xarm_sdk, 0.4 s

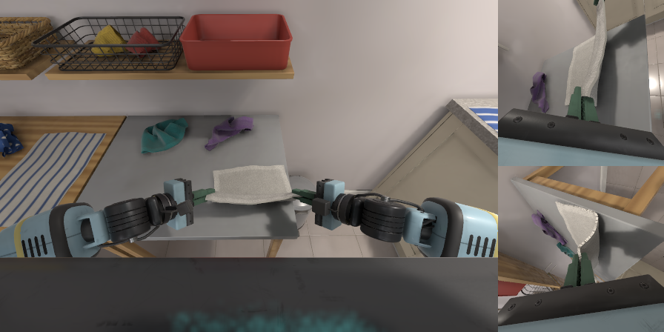R 405 -136 101, 58 62 -53, -67 -1 -74, 3. L 405 110 103, 58 -62 -53, -68 -1 -74, 3. Base. Head 0 52. Camera 131 0 580, 62 0 -79, 0 -100 0
right.set_servo_cartesian([404.6, -136.4, 100.8, -125.5, 24.3, -59.1])
right.set_gripper_position(23)
left.set_servo_cartesian([404.9, 110.5, 103.2, -125.6, -25.1, -120.2])
left.set_gripper_position(22)
base.move(0.0, 0.0, 0.0)
head.move(0.0, 52.0)

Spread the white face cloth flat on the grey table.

right.set_servo_cartesian([376.1, -136.7, 72.7, -122.7, 22.7, -57.9])
right.set_gripper_position(0)
left.set_servo_cartesian([376.8, 110.6, 74.3, -122.2, -23.4, -121.1])
left.set_gripper_position(14)
base.move(0.0, 0.2, 0.0)
head.move(0.0, 51.9)
